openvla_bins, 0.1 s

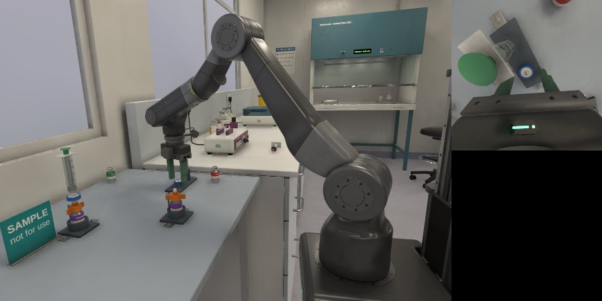R -170 95 1000, 4 97 23, 75 12 -65, 56. Camera 355, -4 -97 -23

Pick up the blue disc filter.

128 131 129 128 129 128 38
